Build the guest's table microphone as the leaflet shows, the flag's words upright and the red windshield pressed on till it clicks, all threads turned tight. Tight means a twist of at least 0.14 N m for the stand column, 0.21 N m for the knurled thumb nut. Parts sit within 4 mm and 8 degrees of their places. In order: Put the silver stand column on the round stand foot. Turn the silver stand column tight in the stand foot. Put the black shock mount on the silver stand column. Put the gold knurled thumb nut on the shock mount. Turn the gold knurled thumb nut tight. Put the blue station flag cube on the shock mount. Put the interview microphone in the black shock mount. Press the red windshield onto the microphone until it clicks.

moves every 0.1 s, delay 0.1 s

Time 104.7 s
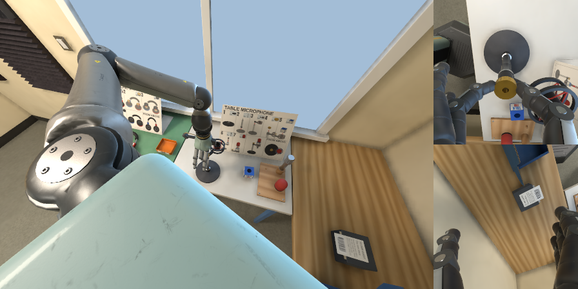C555 R661585217500600500421500561126t500425645i523574647m500574647r477574647e610495163 L488651342500600500542500591025t500522645i523419644m500479646r477420644e422550349 E538555

L499499497500554499500e503497501
L499499497500555500500
L499499497500554500500
L498499497499553499500
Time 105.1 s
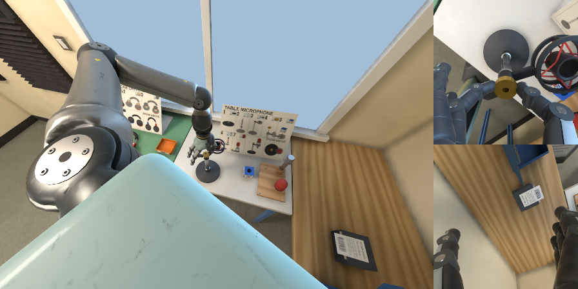C555 R661585217500600500421500561126t500425645i523574647m500574647r477574647e610495163 L488651342500600500595500532025t500522645i523420645m500480646r477422645e422549349 E538555

L498499497499554499500e503497501
L498499497500555499500
L498499497500554500500
L498499497500553500500e505497502
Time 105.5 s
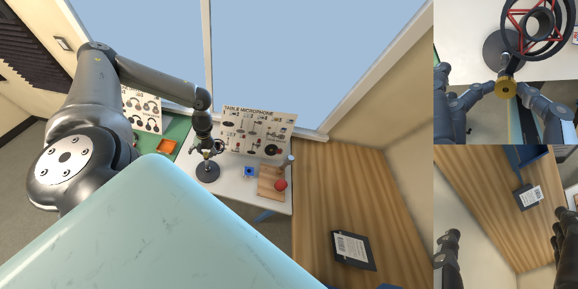C555 R661586217500600500421500561126t500425645i523574647m500574647r477574647e610495163 L488652342500600500588500452025t500522645i523420645m500480646r477422645e422548349 E538555

L497499497499553499500
L497499497499548499500t500491497m500512496
L497500497500538500500t500501500m500501500
L497499497500524500500m500499500
